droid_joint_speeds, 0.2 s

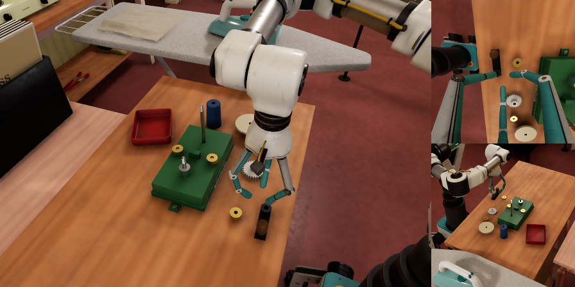R joints 107 21 -95 116 -83 85 -62, 374 36 67, 0 0 -100, 91 -41 0, 35, tips 0 -24 199, 20 12 199, -20 11 199. Torso joints 244. Camera 286 424 598, 32 -64 -70, -90 -44 -1

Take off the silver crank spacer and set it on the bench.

[0.14, 0.01, 0.08, -0.57, 0.19, 0.18, 0.12, 0.79, 0.000, 0.000, 0.000, 0.003, 0.000, 0.005, -0.003, 0.002, 0.005, 0.000]
